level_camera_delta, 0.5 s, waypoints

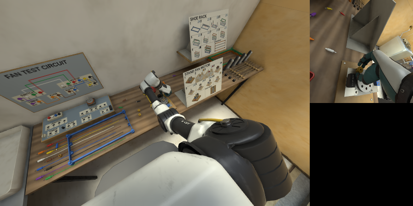R 82 659 544, 0 100 0, 99 0 12, 22, tips 15 28 124, 24 65 125, 6 66 125, -10 40 65, -22 40 58. Base. Head -29 55. Camera 1553, 0 82 57, 100 0 0

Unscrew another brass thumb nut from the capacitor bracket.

R500500500499414500478t504537484i497480493m499481492r500500499l502499499 B500500500
